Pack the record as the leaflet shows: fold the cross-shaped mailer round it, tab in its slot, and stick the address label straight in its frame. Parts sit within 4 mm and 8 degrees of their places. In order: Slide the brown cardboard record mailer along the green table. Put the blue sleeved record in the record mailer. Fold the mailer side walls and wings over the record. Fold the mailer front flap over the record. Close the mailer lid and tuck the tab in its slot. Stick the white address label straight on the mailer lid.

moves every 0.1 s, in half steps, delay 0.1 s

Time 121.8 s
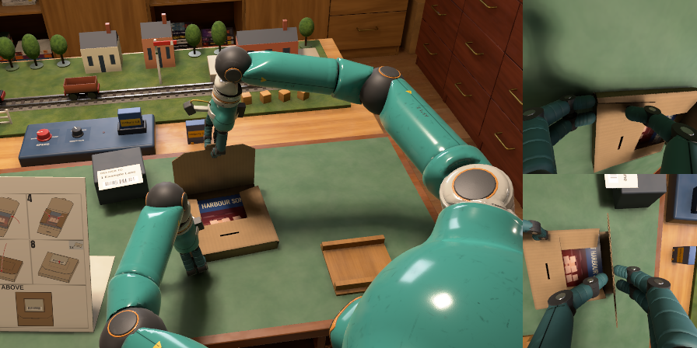C540 R467690499477597512479483596009t500489645i512513647m488516646e554646488 L459727453512594532471473592036t500527627i512474630m488475630e451667359

Rt500505500
Rt500507497i500492498m500495499
Rt500517490i500484494m500487495
Rt500524483i500476489m500478491
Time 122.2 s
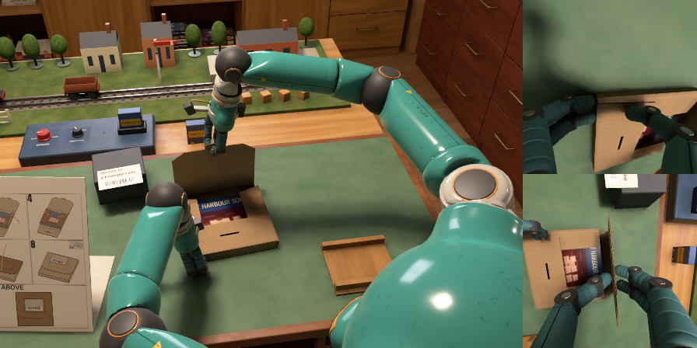C540 R467690499477597512479483596001t500495644i512513646m488514646e554646488 L459727453512594532471473592036t500527627i512474630m488475630e451667359

Rt500524482i500476488m500480490
Rt500524483i500476488m500480491
R500500500
hold
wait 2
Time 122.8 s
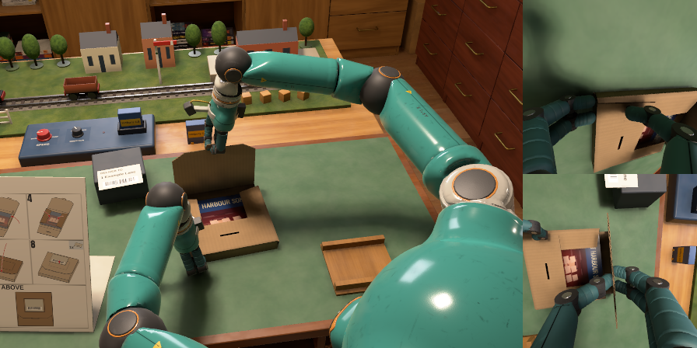C540 R467691499477597512479483596000t500498642i512510646m488511645e554646488 L459727453512594532471473592036t500527627i512474630m488475630e451667359

hold
hold
R500498500
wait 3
R505500475515502503500
